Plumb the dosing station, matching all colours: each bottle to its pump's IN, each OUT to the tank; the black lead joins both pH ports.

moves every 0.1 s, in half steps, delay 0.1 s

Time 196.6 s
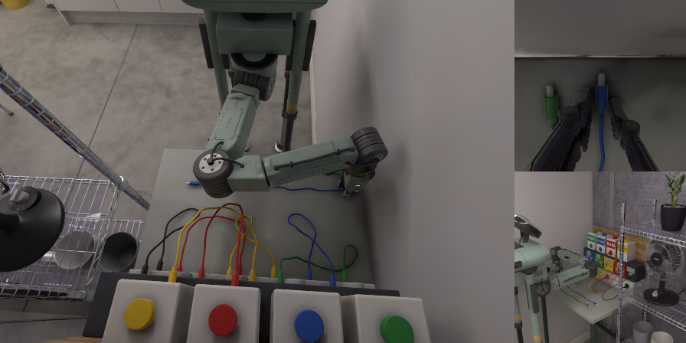C563 R565694334507600499494500400018e472647324

hold
hold
hold
hold
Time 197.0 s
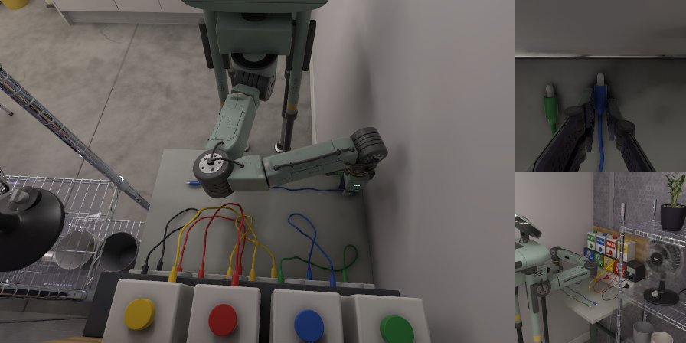C563 R565694334507600499494500400013e472647324

hold
hold
hold
R500474498500502500500
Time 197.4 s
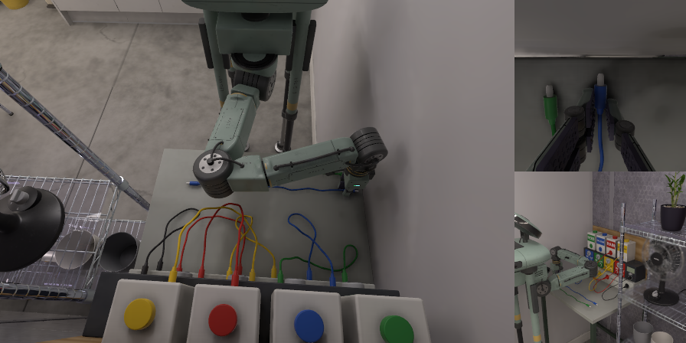C563 R565694334507600499494500400012e471647324

R500450498500506500500
R500446500500514500500e504468504
R500454498500520500500e503464506
R499444490500532500500e501458508
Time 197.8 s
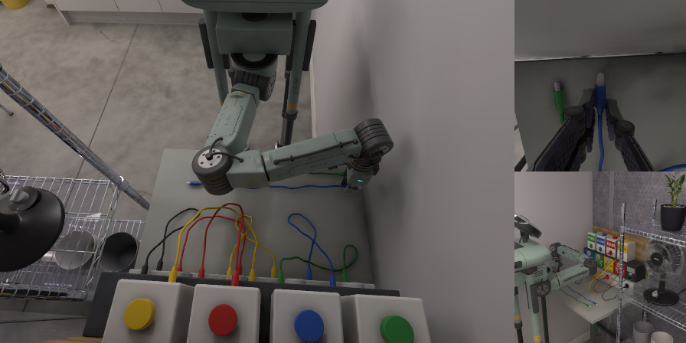C563 R565685334507600499487500401012e472643325

R496430482500542500500e501454510
R495430474500544500500e501452512
R495438470500540500500e499456512
R492448469500536500500e499462512
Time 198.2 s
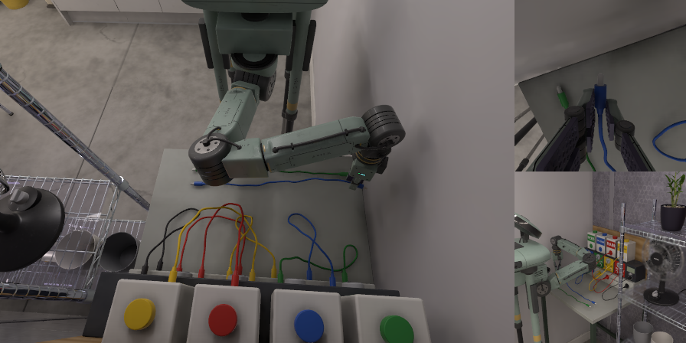C563 R564670329507600496456500410012e472631327

R492454467500534500500
R489454453500540500500
R488456443500544502500
R488470447500538502500
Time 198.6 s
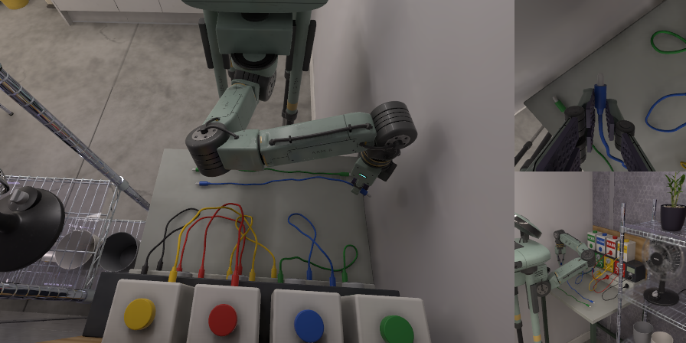C563 R562661321506600495435500424012e472626329

R491486455500530500500
R488496447498532500500e497488506
R485498435498538500500e499488506
R487498441500536500500e502494502
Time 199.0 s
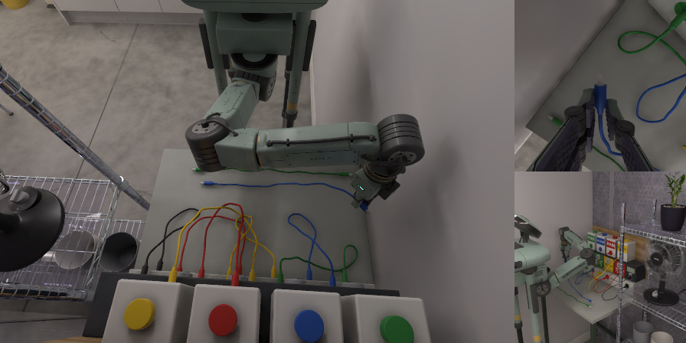C563 R559658308503600494416500446012e472622331

R490498451500528500500e504494502
R488498447498532500500
R485498435498538500500
R487500441500534500500
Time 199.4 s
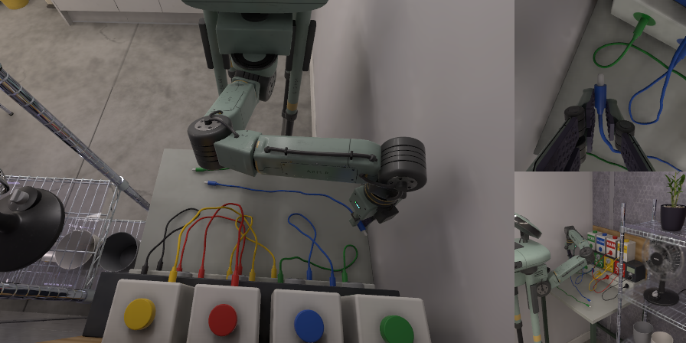C563 R557657297502600494406500466012e473621331

R490502451500530500500
R492510447498534500500
R491516439498538500500e520500496
R494520444500532500500e518502496
